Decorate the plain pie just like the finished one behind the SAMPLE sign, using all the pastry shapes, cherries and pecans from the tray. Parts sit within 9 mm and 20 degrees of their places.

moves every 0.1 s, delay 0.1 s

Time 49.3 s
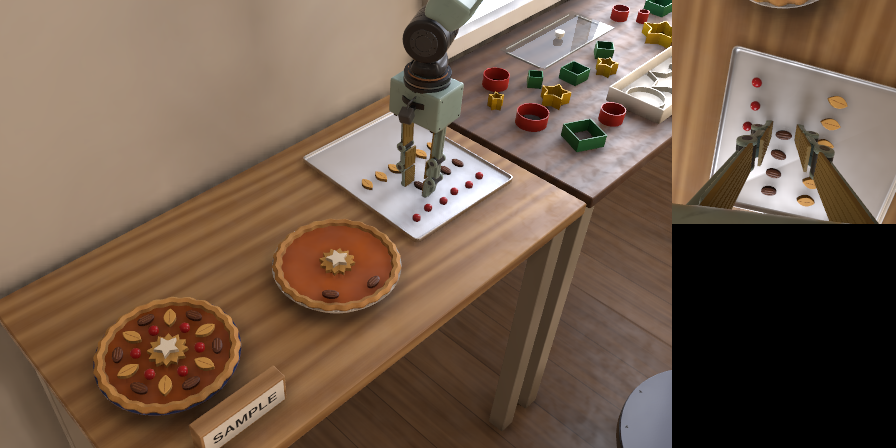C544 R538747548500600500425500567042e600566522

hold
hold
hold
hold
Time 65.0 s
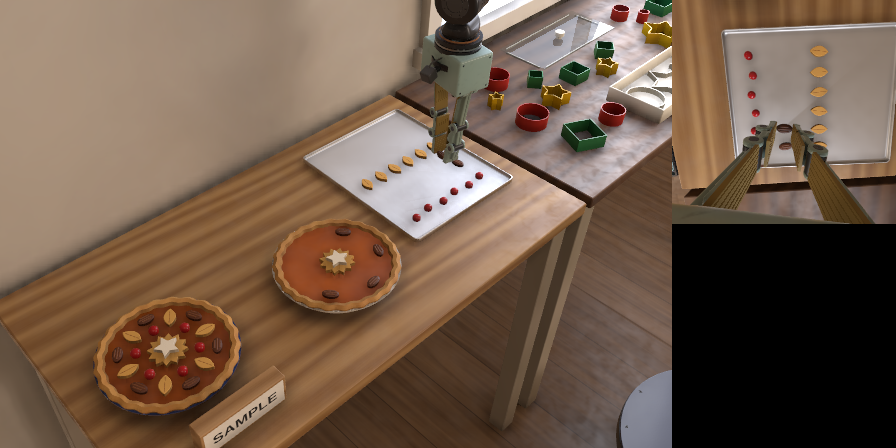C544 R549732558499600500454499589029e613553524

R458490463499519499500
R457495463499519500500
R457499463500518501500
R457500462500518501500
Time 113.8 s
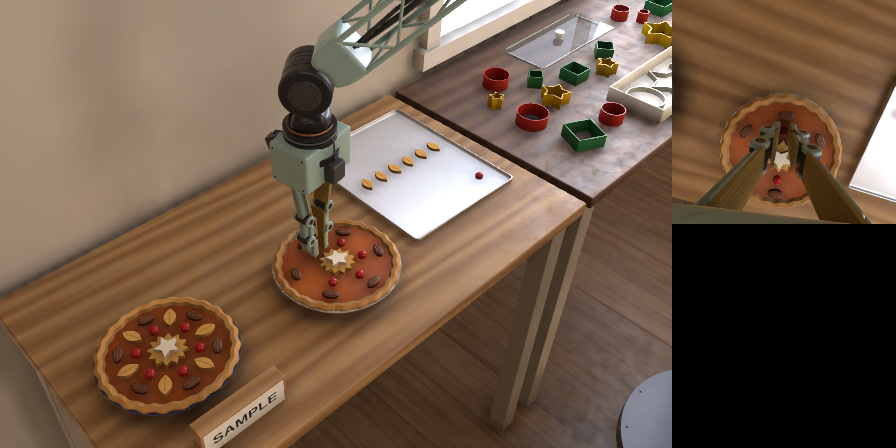C544 R485739492500600500561500579015e579583484

hold
R500500500
hold
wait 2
R500492500
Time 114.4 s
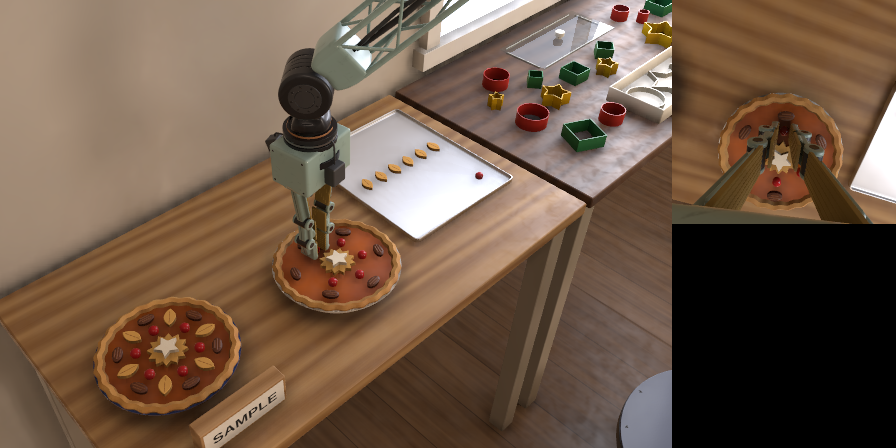C544 R485740492500600500561500579020e579584484

R502483501
R510476507
R520477515500499500506
R531482523500498500500
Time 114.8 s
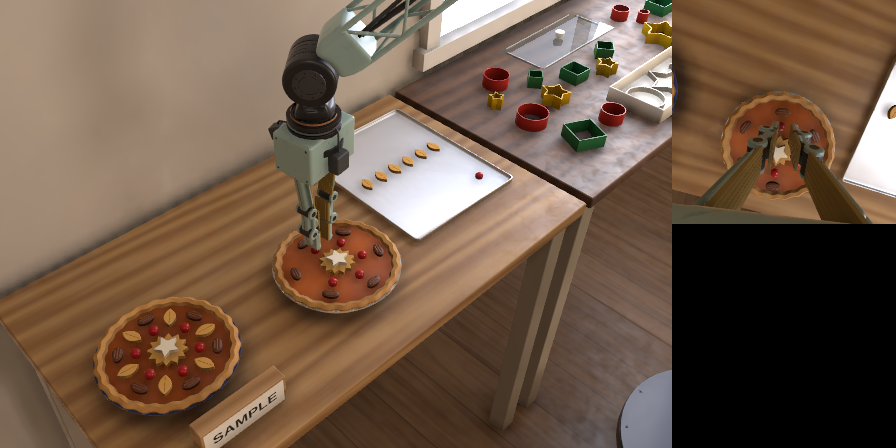C544 R489732495500600501560500580020e584576485

R538487528499497500500
R543493531499497499500
R544496533500497498500
R544498532500497498500
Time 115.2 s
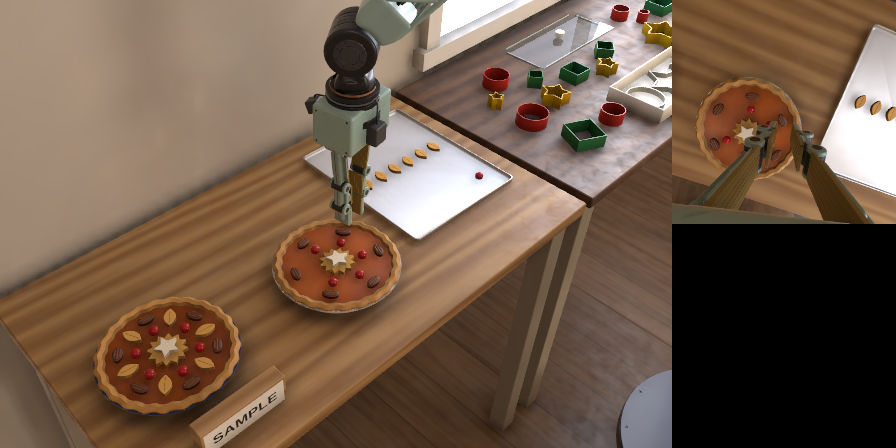C544 R506728507499600500557501582026e593564493

R544499532500497498500
R544500533501497498500
R543500532501497498500
R544500532501497498500
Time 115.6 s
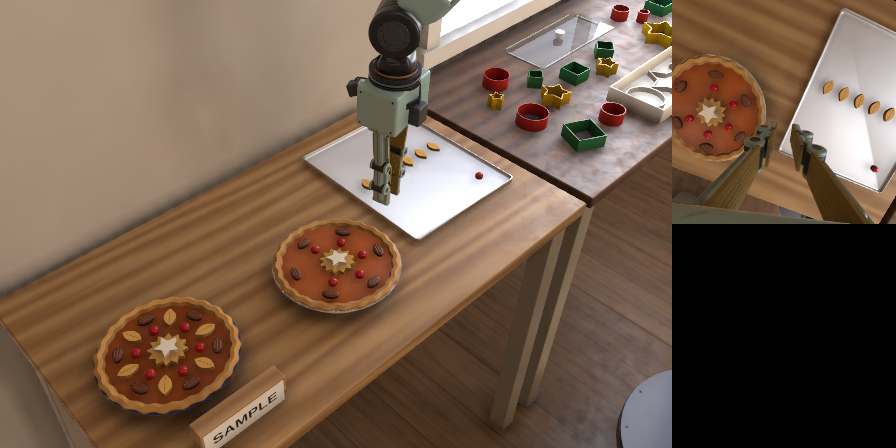C544 R524728521499600500553501585026e602556502

R544499532500497498500
R544500532500497498500
R543500532
R543501532501498498500
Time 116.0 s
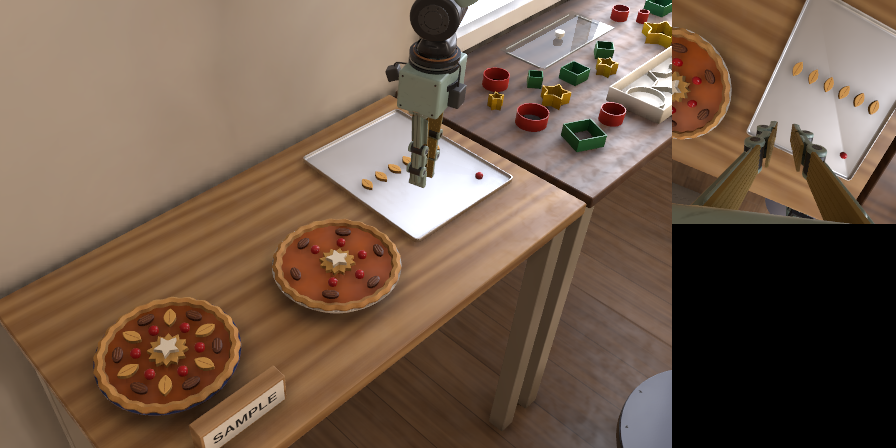C544 R542728534499600499550501587026e611550511

R543501532501497498500
R543503532501496498500
R543506532501497499500
R541512530501497499500
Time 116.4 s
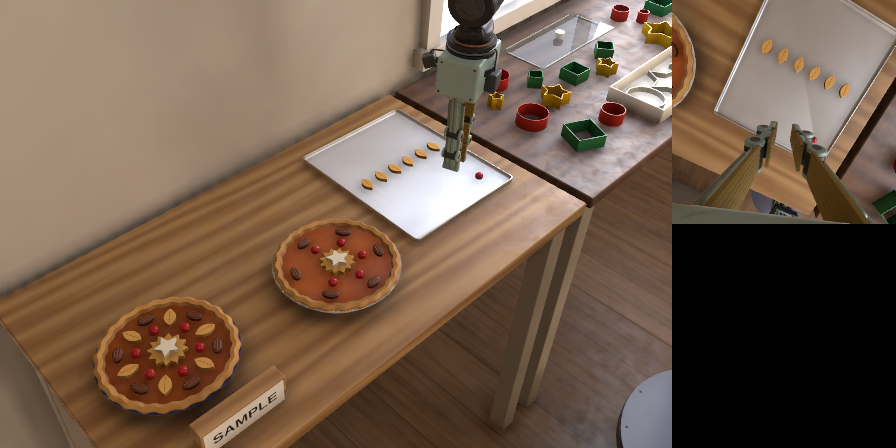C544 R560729548499600500546501589026e619546520

R537516527501497498500
R527520520501498498500
R517522513501498498500
R508518506
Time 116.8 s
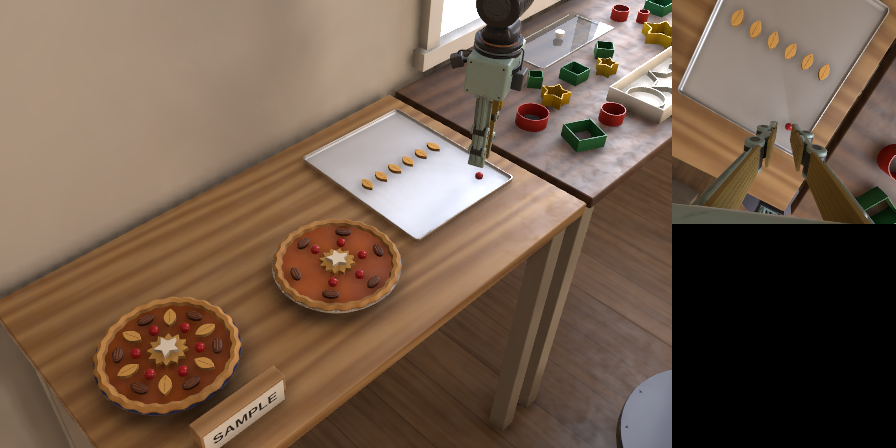C544 R572737557499600499542501591026e621548529

R503513502
hold
R500502500
hold
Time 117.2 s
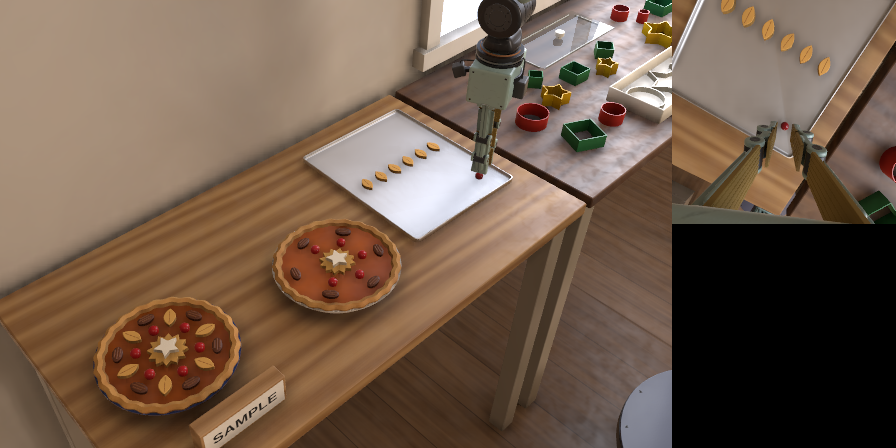C544 R572740557500600500542500591026e619551530

hold
R500507500
R500515500
R500518500
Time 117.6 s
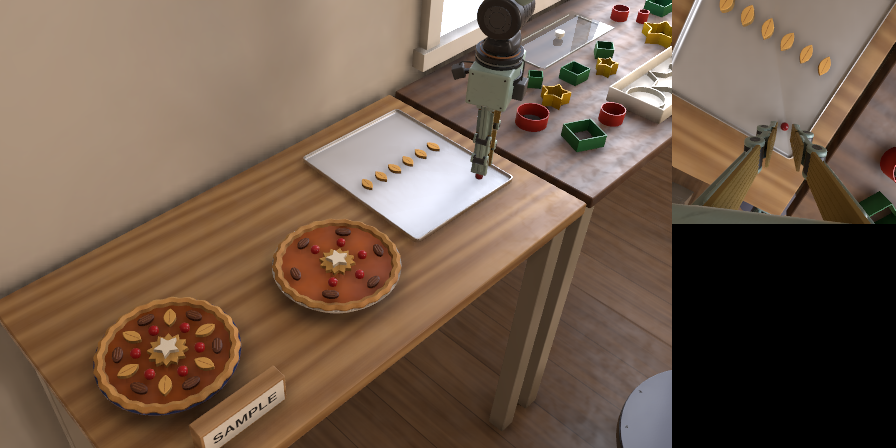C544 R572743557500600500542500591026e617553531

R500513500
R500507500
R500504500
hold
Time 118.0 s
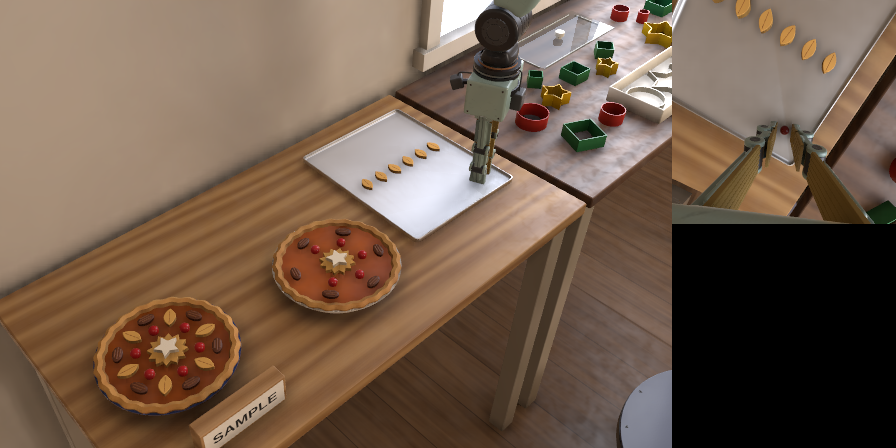C544 R572747557500600500542500591026e615555532

hold
R500501500500500500487
hold
R500500500
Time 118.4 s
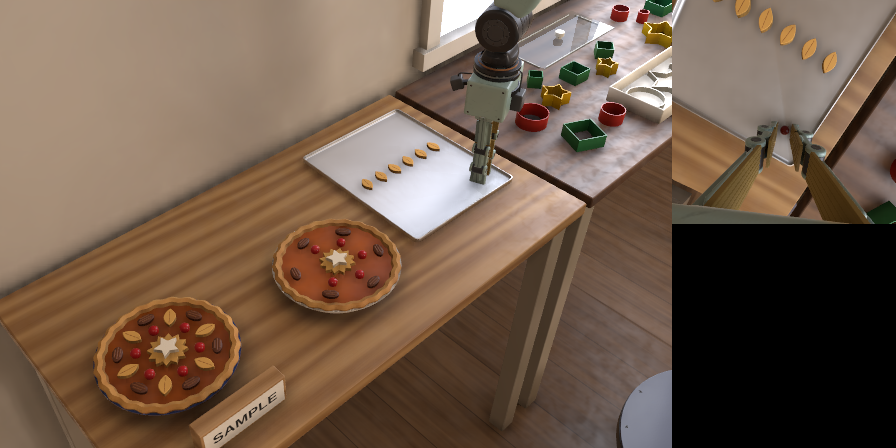C544 R572747557500600500542500591016e615555532

hold
hold
hold
R500491500
R499481499500499500500
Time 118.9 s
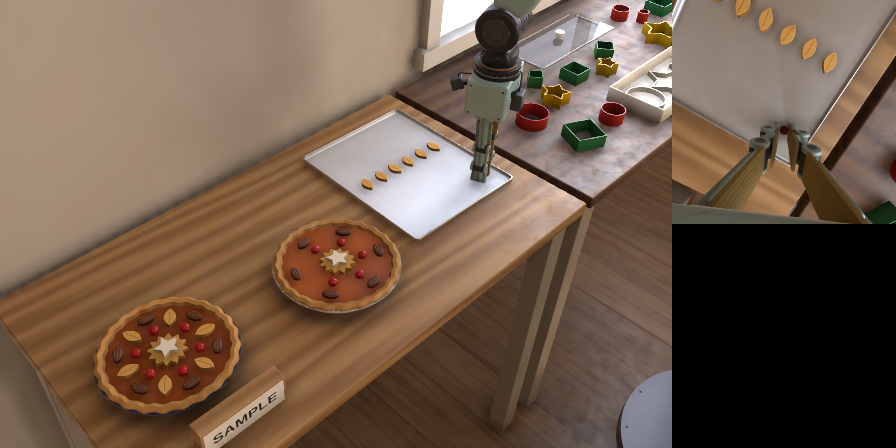C544 R572746557500600500542500591015e616555532

R495470495500497500500
R487466489500495500500
R476467479500492500500
R465473470500490500500
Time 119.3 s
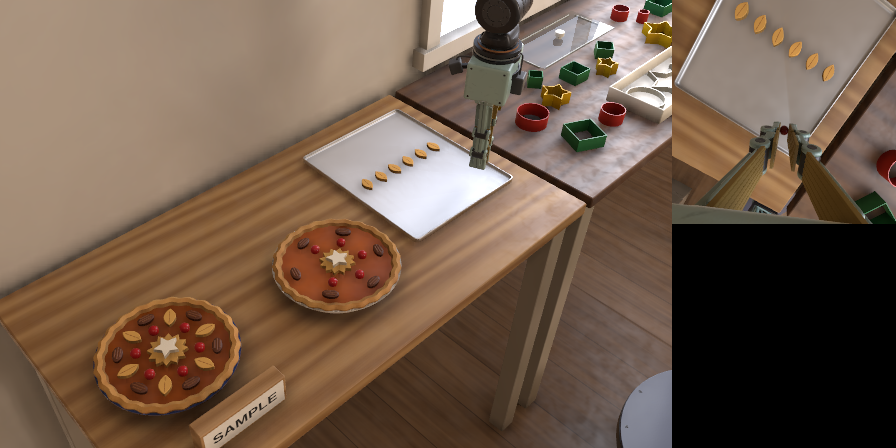C544 R567733553499600501536500593015e620546524

R458484464499489499500
R455491462499489499500
R455496462499489500500
R455499461499489501500
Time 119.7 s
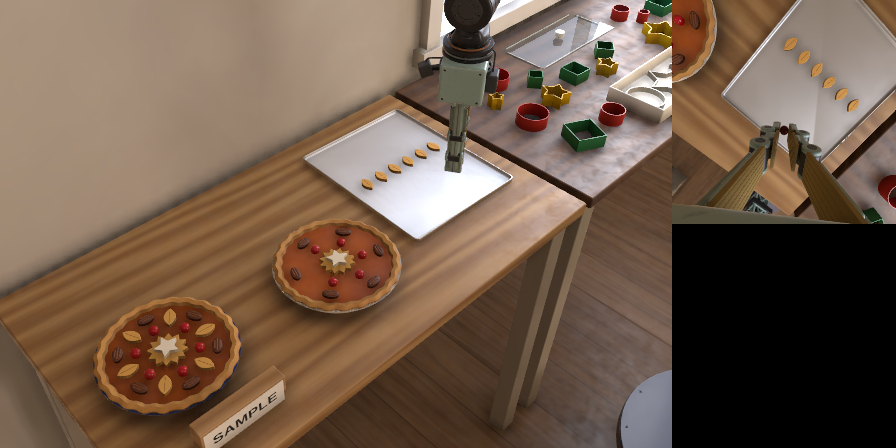C544 R550728538501600501520499598015e614547512

R455501461499489501500
R454502461499489501500
R454500461499489502500
R455501461499490502500
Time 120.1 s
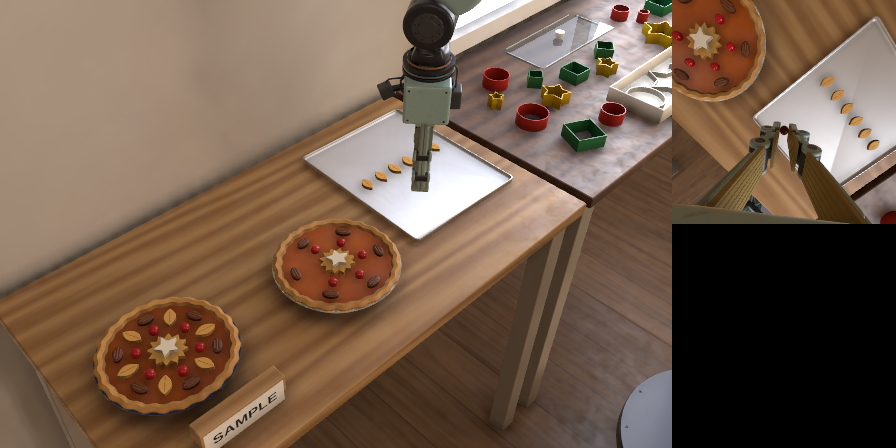C544 R532728521501600501505499600015e605553501

R455501460499490502500
R455501461499489501500
R455501461499489501500
R455501462499489502500
